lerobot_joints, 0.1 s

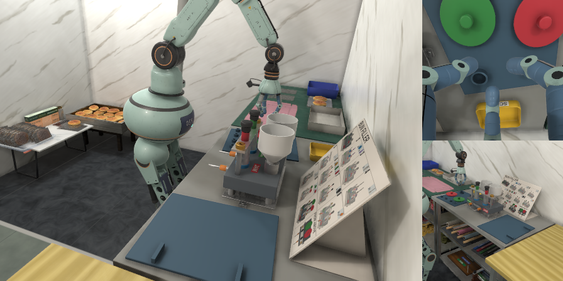R joints -4 26 114 -2 36 -51, 444 30 155, 0 -1 -100, 55 83 -1, 37, tips 0 -27 147, 23 14 146, -22 13 147. Torso joints 313. Base. Camera 605 -1171 543, -29 86 -41, 94 34 5
{"j1.pos": -4.2, "j2.pos": 25.7, "j3.pos": 113.7, "j4.pos": -1.6, "j5.pos": 35.8, "j6.pos": -51.0, "grip.pos": 26, "thumb_x.pos": 0.0, "thumb_y.pos": -27.3, "thumb_z.pos": 146.6, "index_x.pos": 22.8, "index_y.pos": 13.5, "index_z.pos": 146.4, "middle_x.pos": -22.3, "middle_y.pos": 12.6, "middle_z.pos": 146.5, "t1.pos": 313.0, "forward.pos": 0.0, "left.pos": 0.0, "turn_left.pos": 0.0}

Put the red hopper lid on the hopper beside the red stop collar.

{"j1.pos": -9.1, "j2.pos": 28.8, "j3.pos": 115.9, "j4.pos": -2.0, "j5.pos": 30.4, "j6.pos": -46.3, "grip.pos": 27, "thumb_x.pos": 0.0, "thumb_y.pos": -27.6, "thumb_z.pos": 146.8, "index_x.pos": 23.6, "index_y.pos": 14.2, "index_z.pos": 146.7, "middle_x.pos": -23.2, "middle_y.pos": 13.0, "middle_z.pos": 146.8, "t1.pos": 313.0, "forward.pos": -0.1, "left.pos": 0.0, "turn_left.pos": 0.0}
